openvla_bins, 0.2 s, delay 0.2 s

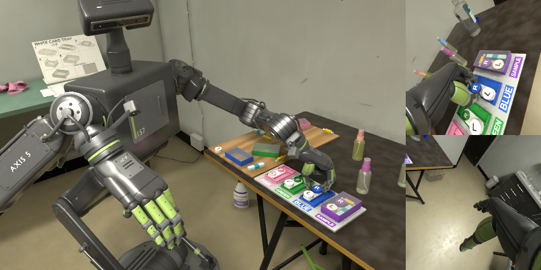R -88 152 552, 8 89 44, 84 17 -51, 96, tips 15 -12 123, 21 106 124, 4 106 125, -13 107 122, -28 104 102. L 342 157 951, 9 89 44, -99 2 15, 21, tips 14 -28 124, 24 -64 125, 6 -63 124, -10 -40 63, -21 -39 57. Base. Camera 620, -8 -89 -44

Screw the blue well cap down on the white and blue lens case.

128 128 128 128 128 128 255 128 128 128 128 128 128 128 128 128 128 128 128 128 128 128 128 128 129 136 199 164 15 128 128 128 128 128 128 128 128 128 128 127 126 127 128 127 128 128 128
